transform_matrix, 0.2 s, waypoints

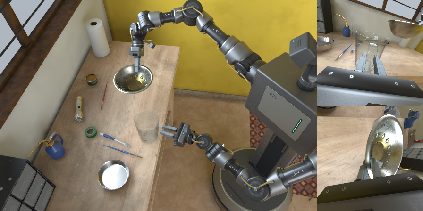R 450 -672 1078, 45 51 -73, 51 53 68, 13. L 521 -327 979, 57 -82 -6, -82 -57 0, 22. Camera 875 263 2104, -30 -52 -80, -83 56 -6
right matrix: -0.734 0.507 0.452 0.450 0.679 0.532 0.506 -0.672 0.017 0.678 -0.735 1.078; gripper: 0.013
left matrix: 0.030 -0.820 0.571 0.521 -0.049 -0.572 -0.819 -0.327 0.998 -0.003 -0.057 0.979; gripper: 0.022

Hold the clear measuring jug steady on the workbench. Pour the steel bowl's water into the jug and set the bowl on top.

right matrix: -0.780 0.463 0.422 0.490 0.626 0.560 0.542 -0.640 0.015 0.687 -0.727 1.090; gripper: 0.000
left matrix: 0.027 -0.820 0.571 0.521 -0.047 -0.572 -0.819 -0.326 0.999 -0.005 -0.054 0.980; gripper: 0.000
